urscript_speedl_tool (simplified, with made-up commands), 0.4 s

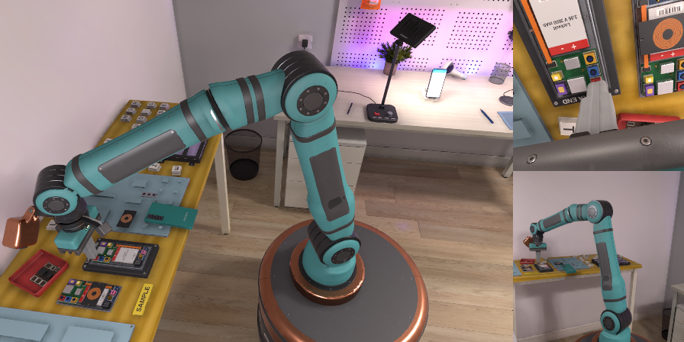R -409 765 534, 0 100 0, -14 0 -99, 0. Camera 809, 0 67 74, 100 0 0

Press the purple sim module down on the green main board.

speedl(in_tool([0.009, -0.083, 0.000, 0.00, 0.00, 0.00]), a=5)
rq_move(255)
